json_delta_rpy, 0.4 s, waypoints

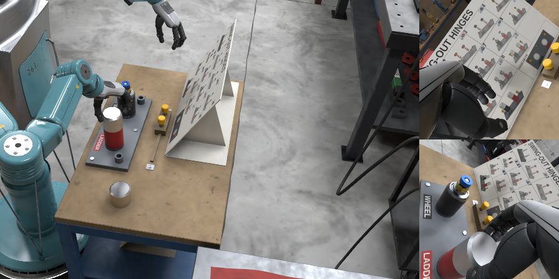R 374 -70 149, 1 0 -100, 68 74 1, 58, tips 15 7 124, 21 80 125, 4 80 125. L 472 258 194, 0 1 -100, -91 42 0, 38, tips 15 -21 125, 21 -73 126, 4 -73 125. Base. Camera 729 -1095 1123, -4 71 -71, 99 14 8

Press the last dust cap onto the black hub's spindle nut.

{"right": {"position": {"x": 11.7, "y": -34.1, "z": 39.3}, "rotation": {"roll": 0.0, "pitch": 0.2, "yaw": -4.5}, "grip": 0.78, "thumb": {"thumb_x": 0.0, "thumb_y": -6.0, "thumb_z": 0.0}, "index": {"index_x": -0.2, "index_y": 9.6, "index_z": 0.0}, "middle": {"middle_x": 1.0, "middle_y": 11.0, "middle_z": 0.0}}, "left": {"position": {"x": 0.0, "y": 0.1, "z": 0.0}, "grip": 0.40, "thumb": {"thumb_x": -0.3, "thumb_y": 0.0, "thumb_z": 0.0}, "index": {"index_x": -0.1, "index_y": 0.5, "index_z": 0.0}, "middle": {"middle_x": 0.0, "middle_y": -0.1, "middle_z": 0.0}}, "base": {"forward": 0.1, "left": -0.1, "turn_left": 0.0}}
